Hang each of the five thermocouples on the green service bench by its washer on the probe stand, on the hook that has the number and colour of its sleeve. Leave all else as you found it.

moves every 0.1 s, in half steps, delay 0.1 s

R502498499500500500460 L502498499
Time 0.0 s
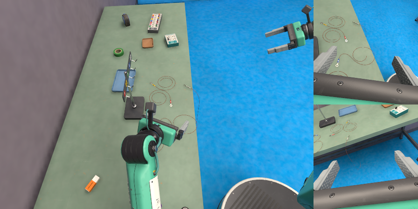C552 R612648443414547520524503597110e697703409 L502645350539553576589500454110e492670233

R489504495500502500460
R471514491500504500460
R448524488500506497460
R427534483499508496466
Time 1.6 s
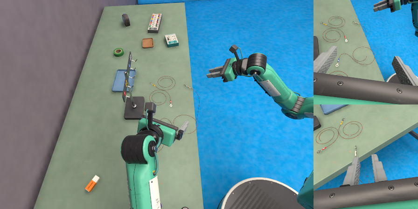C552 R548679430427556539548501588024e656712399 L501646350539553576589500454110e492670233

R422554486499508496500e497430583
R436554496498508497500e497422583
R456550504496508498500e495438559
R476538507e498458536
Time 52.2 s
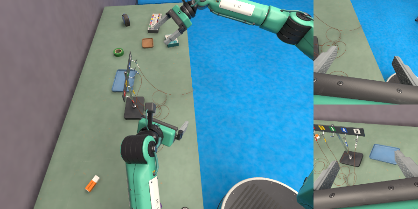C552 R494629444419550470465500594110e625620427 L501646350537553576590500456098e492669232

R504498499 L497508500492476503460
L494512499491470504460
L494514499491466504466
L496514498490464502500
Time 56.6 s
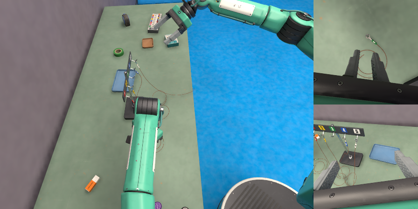C552 R494629444419550470465500594110e625620428 L476683341491599489423500563024e482635254

L484514499508464494500
L484516499508466494500
L486520500509466496500
L487522502510466498500
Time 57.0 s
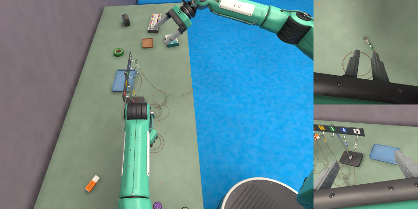C552 R494629444419550470465500594110e625620428 L473686341497600493410500544024e482637253

L491526501509468499500
L493526500508472497500
L496528501506478498500
L498524501504486499500
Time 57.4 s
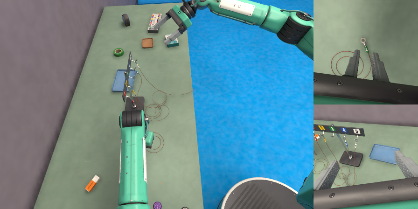C552 R494629444419550470465500594110e625620428 L470693341500600499402500520024e482641250

L503514500
hold
hold
hold
L502498499
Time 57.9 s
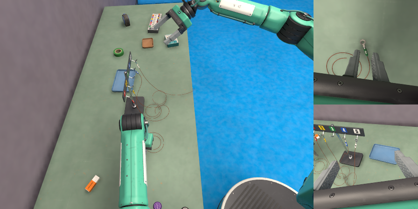C552 R494629444419550470465500594110e625620428 L470695341500600500402500518024e482642249

hold
L504496499
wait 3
L502500499
L502504499
L502506499
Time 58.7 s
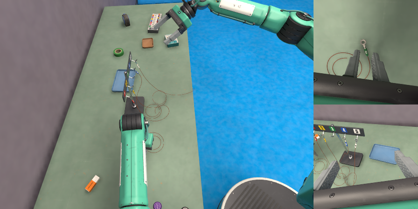C552 R494629444419550470465500594110e625620428 L470695341500600500402500518024e483642249

L502506499
L502506499
L502506496
L503506498
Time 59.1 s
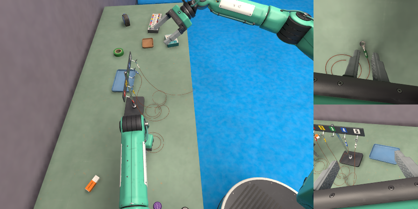C552 R494629444419550470465500594110e625620428 L470697341500600500402500518024e483643249

L502506499
L503506500
L503504500
L503504500
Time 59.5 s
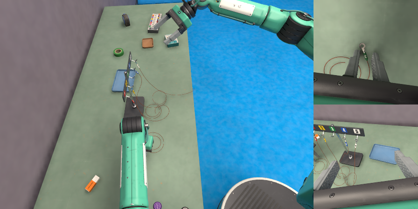C552 R494629444419550470465500594110e625620428 L470699341500600500402500518024e483644249

L502504499
L503504498
L503498500
L502498499
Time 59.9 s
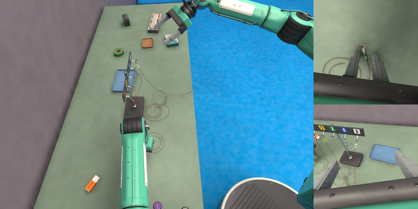C552 R494629444419550470465500594110e625620428 L470700341500600500402500518024e483644249

hold
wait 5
L503500498498498501476
hold
L502502499500500500500
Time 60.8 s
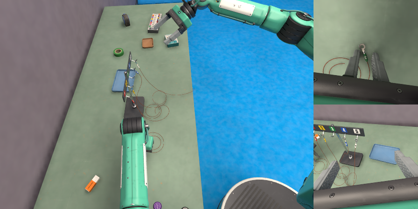C552 R494629444419550470465500594110e625620428 L470700341500600500402500518022e483644249

hold
hold
hold
L504486502498508501500
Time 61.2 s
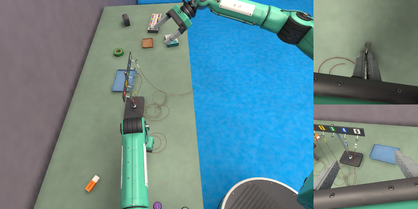C552 R495629444419550470465500594110e625620427 L470700341500600500402500518005e483644249

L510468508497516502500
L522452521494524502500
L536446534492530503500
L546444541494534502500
